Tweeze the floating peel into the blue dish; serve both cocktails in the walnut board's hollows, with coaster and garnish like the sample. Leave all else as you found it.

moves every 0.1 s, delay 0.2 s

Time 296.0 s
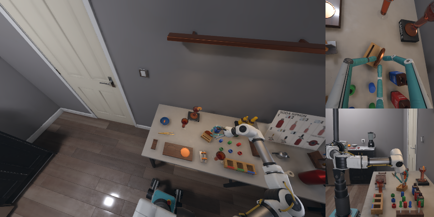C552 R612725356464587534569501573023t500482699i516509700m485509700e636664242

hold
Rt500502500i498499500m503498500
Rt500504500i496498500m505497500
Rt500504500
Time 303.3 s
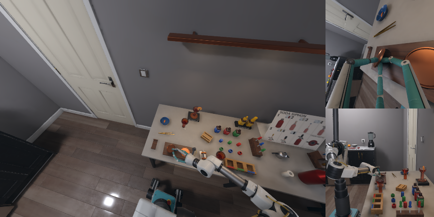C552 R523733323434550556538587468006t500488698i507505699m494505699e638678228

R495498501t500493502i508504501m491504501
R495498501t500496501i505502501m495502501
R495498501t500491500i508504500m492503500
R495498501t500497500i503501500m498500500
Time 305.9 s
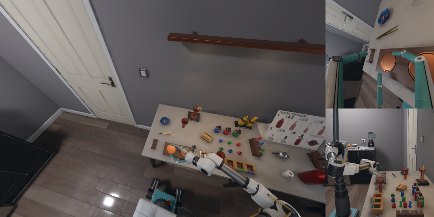C552 R523725324436553556539585465088t500450699i544525699m456525700e638676230

R521461535484520483500e487462554
R523464544485523483500e482462560
R525466550486524484500e477462560
R526469554488525487500e474465555
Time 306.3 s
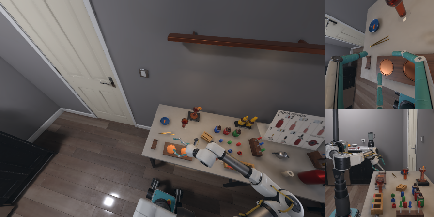C552 R531715332456571555544571445088t500450699i544525699m456525700e637666241

R527471557489525490500e472467549
R527476559492525493500e473474542
R527480560494525496500
R525488559496523500500
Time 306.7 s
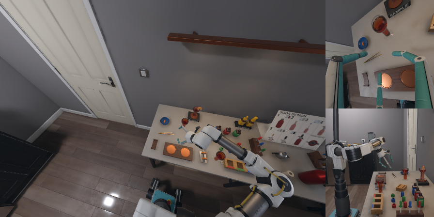C552 R540707347478582553537557427088t500450699i544525699m456525700e630654259

R523495556497521503500
R518501546499517504500
R512504534500512503500
R506504520501507502500
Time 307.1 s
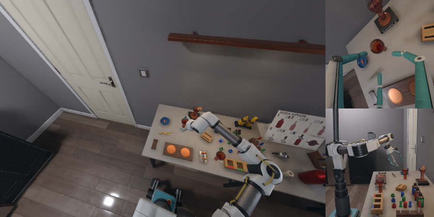C552 R551703368494586551515551415088t500450699i544525699m456525700e622650271

hold
hold
hold
hold
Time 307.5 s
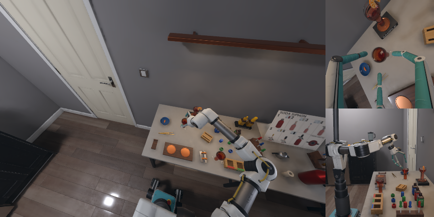C552 R554704374496586552507552415088t500450699i544525699m456525700e619651274

hold
hold
hold
hold
R500498499
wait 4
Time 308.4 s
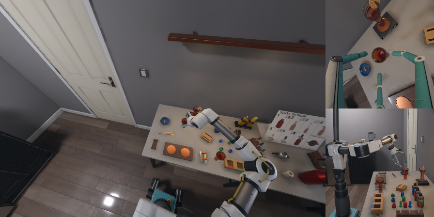C552 R554704374496585552507552415088t500450699i544525699m456525700e619651274

R498504502
R498510505
R498520511
R498527516500501500500
R498530518
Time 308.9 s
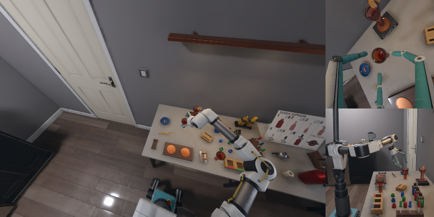C552 R554706376496585552507552415088t500450699i544525699m456525700e619651274

R497529517
R497522513
R498515509
R499508504
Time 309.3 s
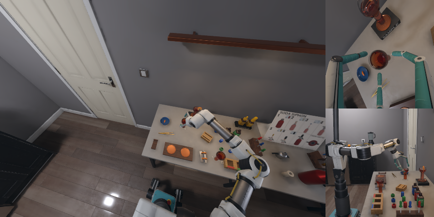C552 R554715381496586552506552415088t500450699i544525699m456525700e617656277

hold
R498500500
Rt500503500i497499500m503499500
Rt500505500i496498500m504498500
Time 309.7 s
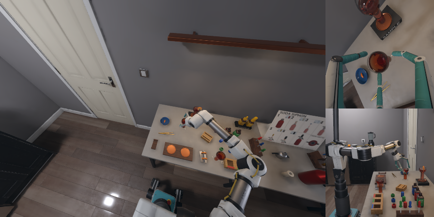C552 R554718383496585552506552415088t500450699i544525699m456525700e615658278

Rt500505500i496498500m504498500
Rt500505500i496497500m504498500
Rt500505500i496497500m504498500
Rt500505500i496497500m505497500
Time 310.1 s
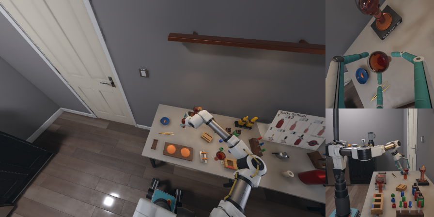C552 R554718383496585552506552415080t500454699i540523700m460523700e615658278

Rt500505500i496498500m505497500
Rt500499500i495498500m505497500
Rt500499500i495498500m505497500
Ri496498500m505497500
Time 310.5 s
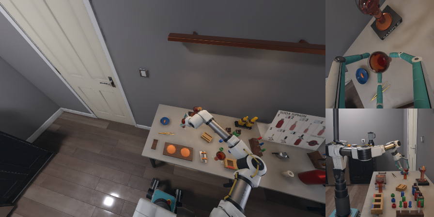C552 R554718383496585552506552415068t500459700i535520700m466520700e615658278

Ri496497500m505497500
Ri496497500m501500500
Ri496497500
Rt500505499i494497499m507496498
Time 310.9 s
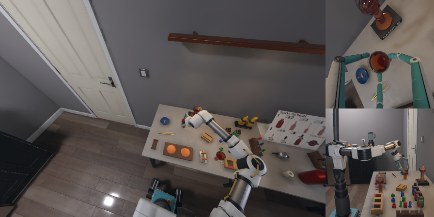C552 R554718383496585552506552415063t500458700i531518700m469518700e615658278

Rt500512498i486492496m516491496
Rt500519496i478487493m524486493
Rt500519497i477487493m525486493
Rt500518497
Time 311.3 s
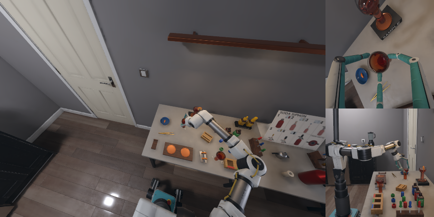C552 R554719383496585552506552415059t500460699i529516699m470517700e615658278

Ri477487493m524485493
hold
hold
R499494499
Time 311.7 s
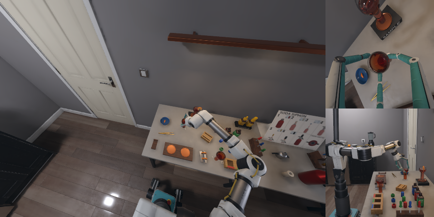C552 R554719383496585552506552415058t500461699i528517699m471518700e615658278

R498488498
R495478493500499499500
R491470486500498499500
R484466475500496500500e506482493
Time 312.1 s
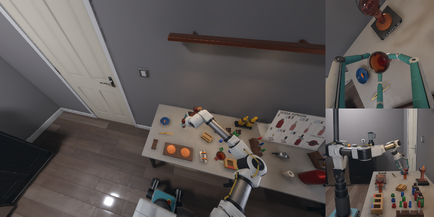C552 R554717382496586552506552415058t500461699i528517699m471518700e615658278

R478468463500495500500t500519496m525485492
R472473453500494500500
R469480447499493500500
R466485444499493500500
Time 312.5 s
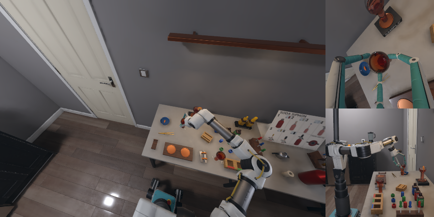C552 R549707375494585552510552415058t500461699i528517699m471518700e617653276

R466490443499493500500
R465493442500493500500
R465495442500492500500e504494494
R465499442500492500500e502494496
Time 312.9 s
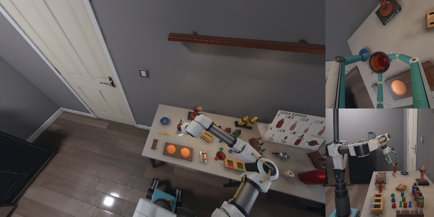C552 R540703360491586551515552416058t500461698i528517699m471518700e619649273

R466503443499493500500e500495499
R468509445499493500500e499500501
R470513450499493500500e498503503
R476515461
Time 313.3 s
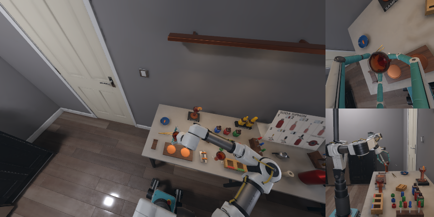C552 R528703342487585551522552418058t500461698i528517699m471518700e620647273

R483514473500496500500
R490509485
hold
hold
